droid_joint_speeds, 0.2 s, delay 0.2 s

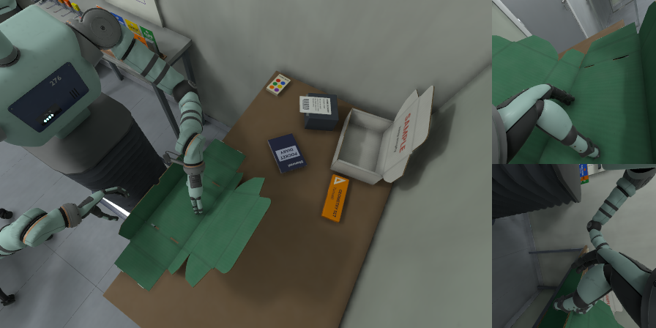R joints 13 45 -10 137 97 -78 -46, 376 -137 842, 51 27 -82, -26 95 15, 59, tips 12 4 105, 18 75 106, 3 76 105. L joints 49 23 -31 96 68 -85 33, 540 15 794, -6 -13 -99, -73 68 -5, 81, tips 12 10 103, 18 -86 105, 4 -87 105. Torso joints 178. Base. Camera 806 -107 1574, -22 37 -90, 85 53 1

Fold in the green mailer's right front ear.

[0.45, 0.56, -0.32, -0.55, 0.96, -0.40, 0.39, 0.26, 0.000, 0.000, 0.000, 0.000, 0.000, 0.000, 0.000, 0.000, 0.000, 0.00, 0.00, 0.00, 0.00, 0.00, 0.00, 0.00, 0.01, 0.006, -0.015, 0.001, 0.000, 0.000, 0.000, 0.000, -0.010, 0.001, 0.000, 0.000, 0.000, 0.00]
